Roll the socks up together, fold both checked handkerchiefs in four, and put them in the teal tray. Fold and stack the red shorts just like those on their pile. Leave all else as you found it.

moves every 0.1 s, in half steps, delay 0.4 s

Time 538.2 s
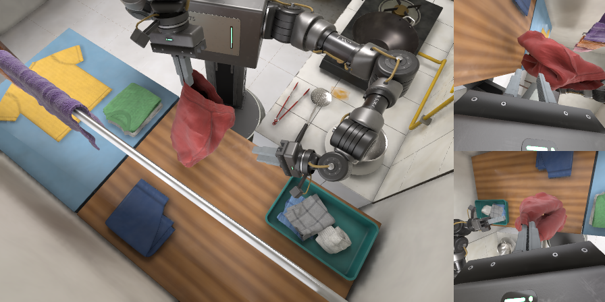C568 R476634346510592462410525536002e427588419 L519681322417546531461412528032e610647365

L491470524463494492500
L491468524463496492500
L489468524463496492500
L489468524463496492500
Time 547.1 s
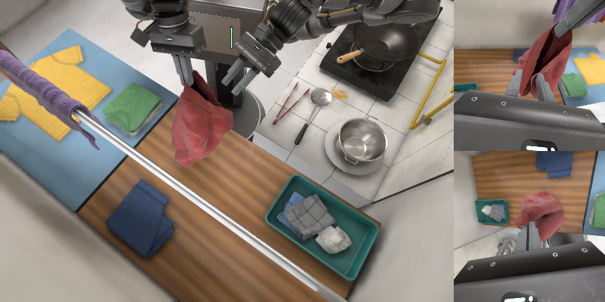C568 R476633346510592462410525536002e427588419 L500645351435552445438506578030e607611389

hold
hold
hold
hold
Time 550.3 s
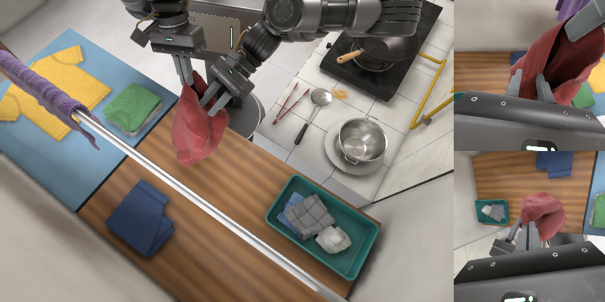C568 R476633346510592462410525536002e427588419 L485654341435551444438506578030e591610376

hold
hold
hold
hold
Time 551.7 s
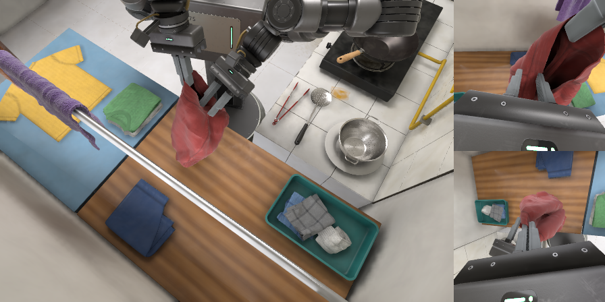C568 R476633346510592462410525536002e427588419 L485654342434551445438506578030e592610376

L512480508510524507500
L509484505512524508500
L507486504512524508500
L505490504512524508500e526532495
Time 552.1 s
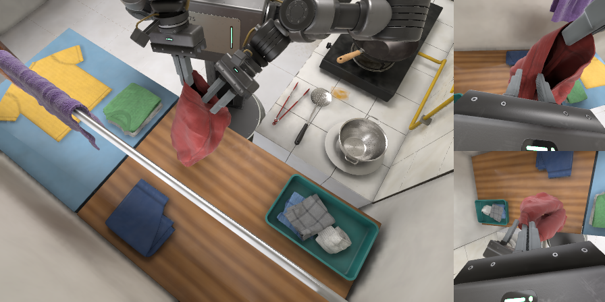C568 R476633346510592462410525536002e427588419 L487651342430552451444501583030e598614376

L503490503512522508500
L503492503509518507500
L501496502507514506500
hold
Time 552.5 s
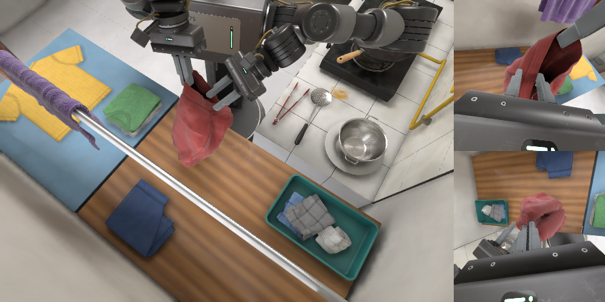C568 R476633346510592462410525536002e427588419 L489648344420551470460491591030e607624375

L500498500502504501500
hold
hold
hold
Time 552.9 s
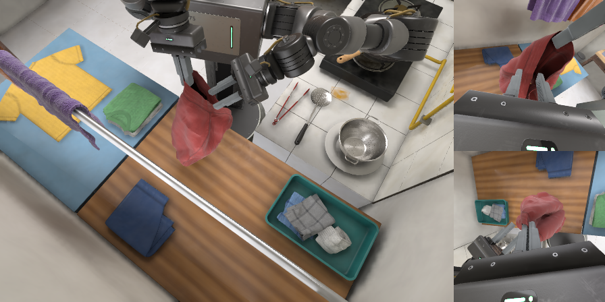C568 R476634346510592462410525536002e427587419 L490647344415549482471484594030e609628374

hold
hold
hold
hold
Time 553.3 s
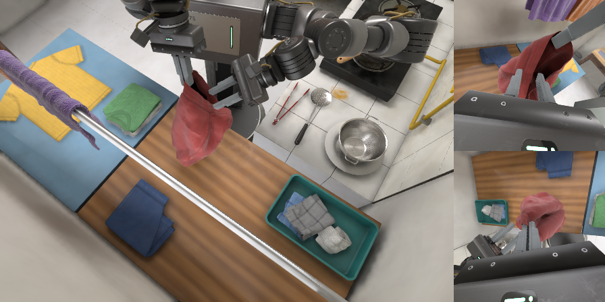C568 R476633346510592462410525536002e427587419 L490646344415549483472484595030e609628374

hold
hold
hold
hold
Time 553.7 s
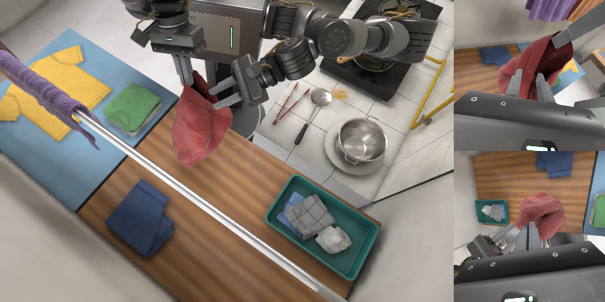C568 R476633346510592462410525536002e427587419 L490646344415549483472484595030e609628374

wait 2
L499500502500500500504
L498500501
L496500501
L489502501
L483504501
L479508502499498502500
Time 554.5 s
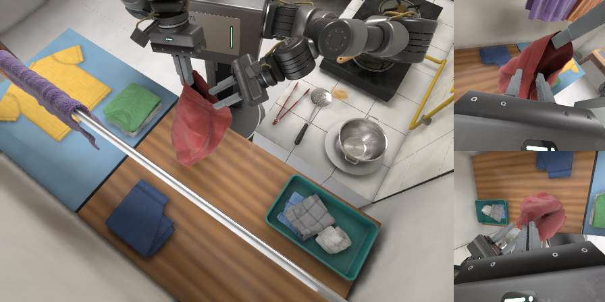C568 R476633346510592462410525536002e427587419 L490646344415549483472484595034e609628374

L477510500
L480510498498496499500
L485510496497494497500
L491508495495488496500
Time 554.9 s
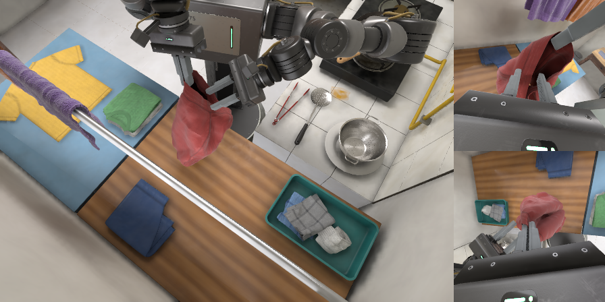C568 R476633346510592462410525536002e427587419 L487647344415549483472484594034e607627373

L497508497493484496500
L501506498490480493500
L501506496490480493500
L502506494490480493500
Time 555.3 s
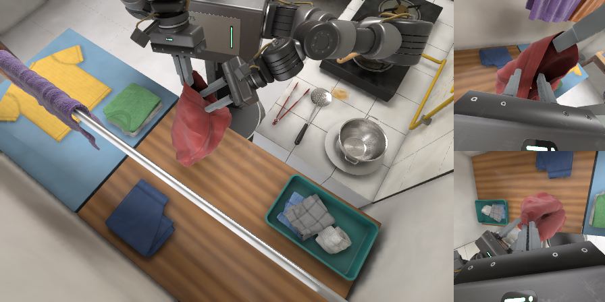C568 R476634346510592462410525536002e427587419 L484649343416550478467486593034e603625371

L502508494490478493500e477462516
L504508495488478492500
L504508495488478492500
L504506493490478493500
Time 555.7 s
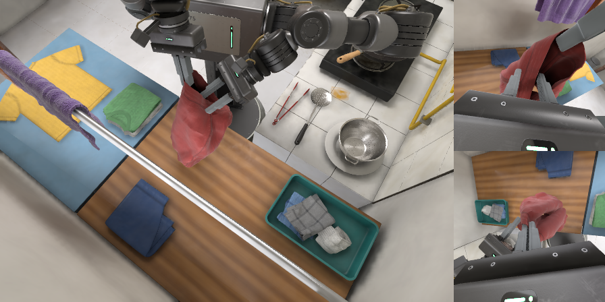C568 R476633346510592462410525536002e427587419 L484651343422551464455493589034e600620373

L504508493490478493500
L504510493491480493500
L504510495491484493500
L501506496493488496500
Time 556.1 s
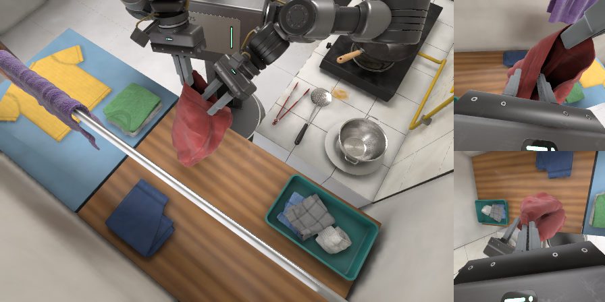C568 R476633346510592462410525536002e427588419 L485652341431551449442503581034e595613375

L501504498
L501502498
L502500499501498498500
hold
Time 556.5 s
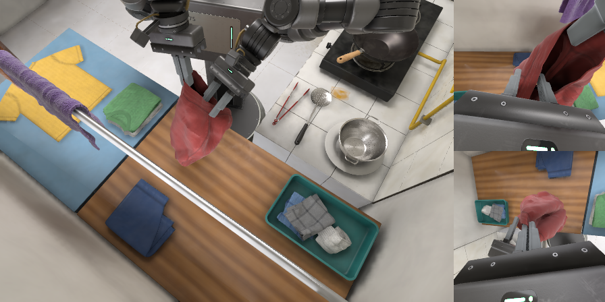C568 R476633346510592462410525536002e427588419 L485654340439550439434509574034e588607377

L499498502500500500500
hold
hold
hold
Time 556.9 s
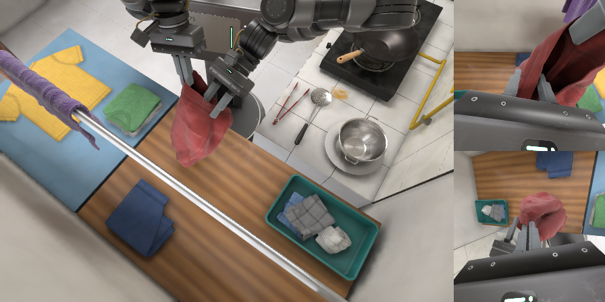C568 R476634346510592462410525536002e427588419 L486654340440551438432510573034e587606378

hold
hold
hold
L500500500
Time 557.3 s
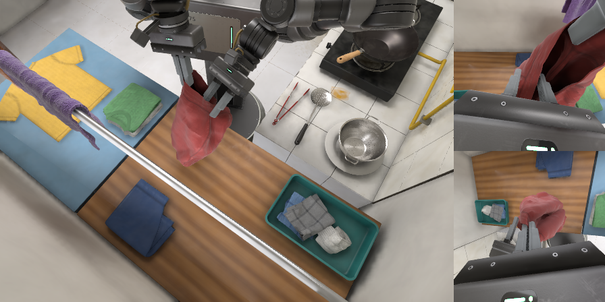C568 R476633346510592462410525536002e427588419 L486654340440550438433510573034e587606377

hold
hold
hold
hold
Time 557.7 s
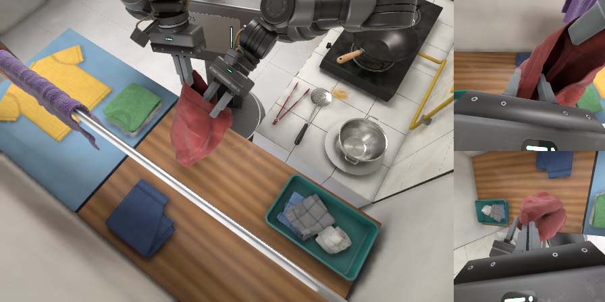C568 R476633346510592462410525536002e427588419 L486654340440550438433510573034e587606377

hold
hold
hold
hold
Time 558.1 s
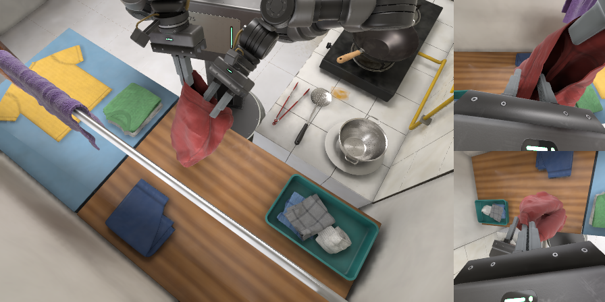C568 R476633346510592462410525536002e427588419 L486654340440550438433510573034e587606377

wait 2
L499504498
L499506496
L497510495
L497508495
L499506498
hold
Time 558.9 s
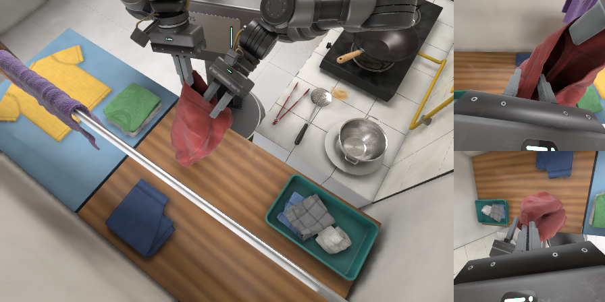C568 R476633346510592462410525536002e427588419 L485655339440550438433510573034e587606377

hold
hold
hold
L500498500500500500466
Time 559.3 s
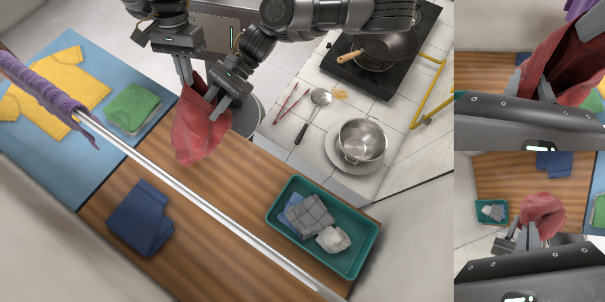C568 R476633346510592462410525536002e427588419 L485656339440550438433510573034e587607376

hold
hold
hold
hold
hold
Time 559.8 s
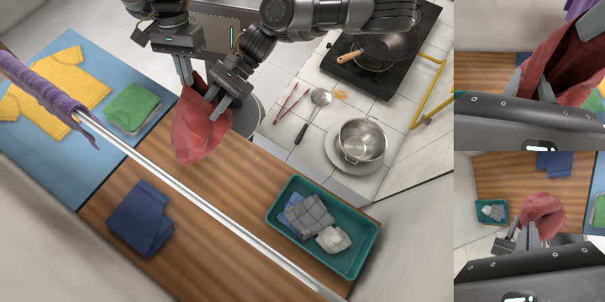C568 R476633346510592462410525536002e427588419 L485656339440550438433510573029e587607376

hold
hold
hold
hold
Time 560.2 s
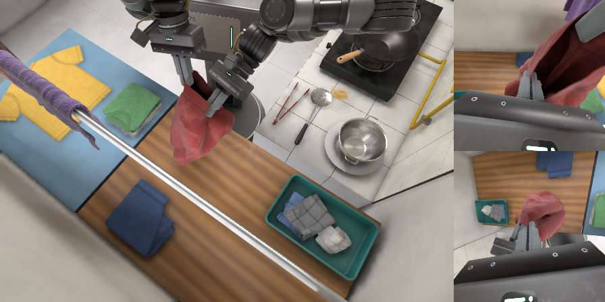C568 R476633346510592462410525536002e427588419 L485656339440550438433510573002e587607376

hold
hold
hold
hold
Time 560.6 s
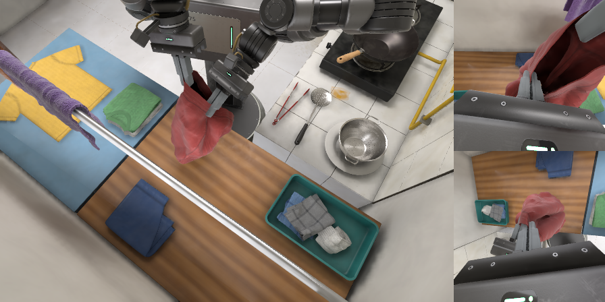C568 R476633346510592462410525536002e427588419 L485656339440550438433510573002e587607376

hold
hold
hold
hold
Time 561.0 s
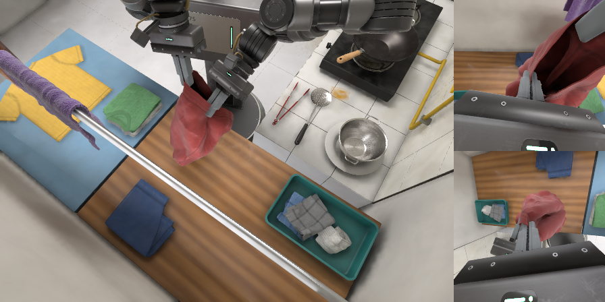C568 R476633346510592462410525536002e427588419 L485656339440550438433510573002e587607376

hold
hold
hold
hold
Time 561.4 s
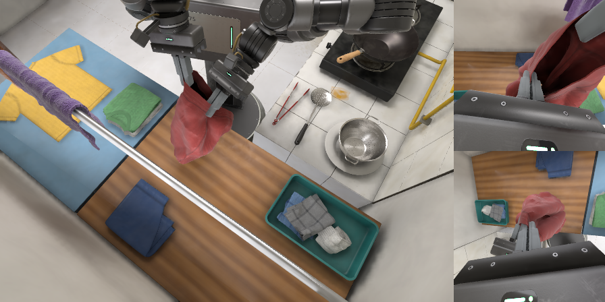C568 R476633346510592462410525536002e427588419 L485656339440550438433510573002e587607376

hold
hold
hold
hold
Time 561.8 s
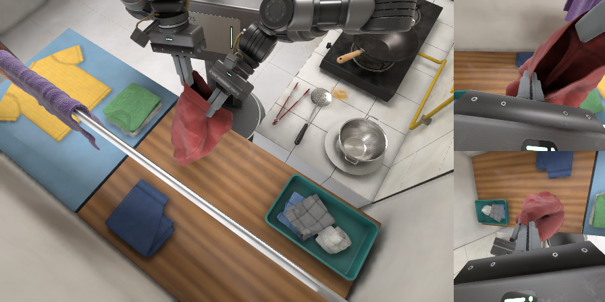C568 R476633346510592462410525536002e427588419 L485656339440550438433510573002e587607376

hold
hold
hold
R499500502500500500526
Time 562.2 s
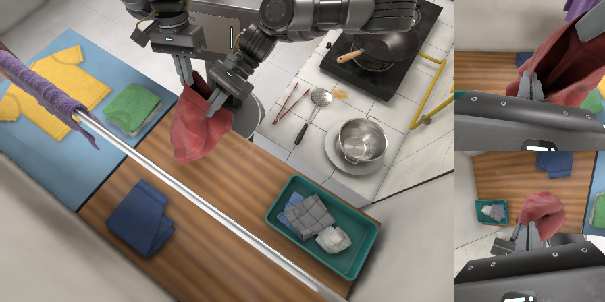C568 R476633346510592462410525536002e427588419 L485656339440550438433510573002e587607376

hold
hold
R500498500
hold
hold
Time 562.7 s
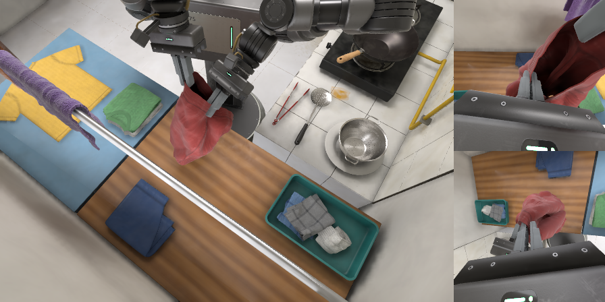C568 R476634346510592462410525536013e427588419 L485656339440550438433510573002e587607376

R499498502
R499494504 L500498500
R498488506 L501498498
R497480510 L503494497
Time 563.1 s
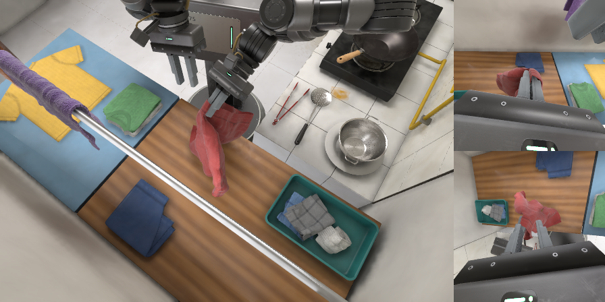C568 R476633346510592462410525536028e427588419 L485656339440551438433510573002e587607376

R496470515 L506492493
R490466520498500499500 L510486488497500497500
R485466529496502499500 L511478482496502493500
R476476535492502498500 L513468475493504488500
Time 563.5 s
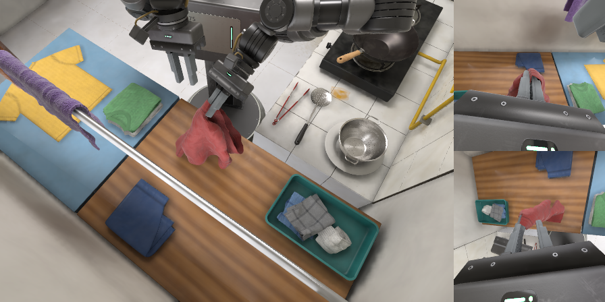C568 R476631347510592462410525536028e428587421 L485655338440551438433510573002e587607376

R468486541488502497500 L514460466490506483500e509492513
R462498545487502494500 L516454459485508479500
R457506548485504494500 L517450455482508476500
R458512546485504494500 L519450454482508474500
